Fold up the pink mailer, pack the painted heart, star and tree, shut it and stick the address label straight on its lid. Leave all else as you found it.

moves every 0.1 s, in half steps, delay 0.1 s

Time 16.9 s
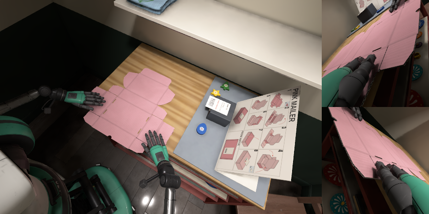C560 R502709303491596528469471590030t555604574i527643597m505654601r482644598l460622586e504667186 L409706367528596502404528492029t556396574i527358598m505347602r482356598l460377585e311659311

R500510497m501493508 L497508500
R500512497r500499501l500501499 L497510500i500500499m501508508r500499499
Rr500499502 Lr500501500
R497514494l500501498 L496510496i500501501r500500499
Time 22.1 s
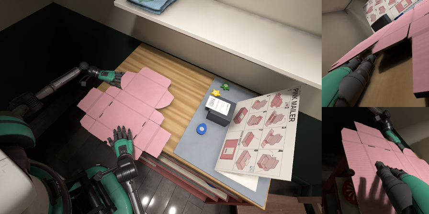C560 R463699312493597523473476593028t555604574i526641600m505653602r483645597l460623585e500677203 L446711408547588493413548511030t555396574i527357597m504346602r482355597l460377585e354671350

R494542569515506505500
R496550537510504502500 Li500501501
R498546513r500501500 Li500500501m500499498
R501538501r500501500 Li500500501
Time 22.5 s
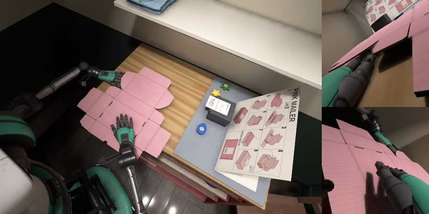C560 R462707325492594532477467592028t555604574i526641600m505653602r483644597l460623585e495682208 L446711408547588493413548511029t555396574i527358598m504346602r482355597l460377585e354671350

R500538497i500502498 Li500499499
R500534497i500501499 Lm500499498
R500526497i501500500m500497504r500498502 Lm500498497
Ri501499501 Li500498497
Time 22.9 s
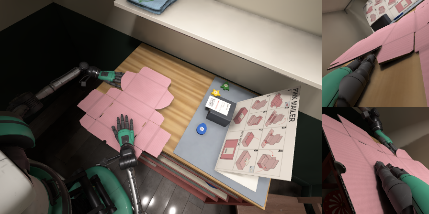C560 R462711325492593536477463590033t555604574i526646594m504657598r482648594l460623584e494684206 L446711407547588493413548511028t555396574i527358598m504348604r482355597l460377585e354671350

R500518497492500500500i501499501m500495506r500496504 Li500497497m500498497
Ri501498502l501499502
Rt499500501i501497502m500494507r500495505 L501498501500502500500m500498496e498492504
Ri501497503m500493508r500496505 Lm500498496e493480510
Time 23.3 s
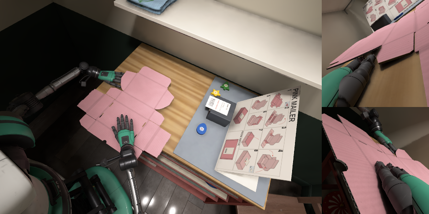C560 R462711326491593537477462590032t555604574i526646594m504657598r482647594l460624584e494684205 L446710408547588493413548511029t555396574i527356596m504349605r482355597l460377585e354671350

Rt500500501i501496503m500493508l501497503 L501500501500500500500m500497495e488474514
Ri501497502m500492509r500494507l501496504 Lm500498497e488474511
Rt501500500i502498501r500495506l500497502 L500500500m500497496
Rt501500500i502498500m500492509r500495506l500499500 Lm500497496
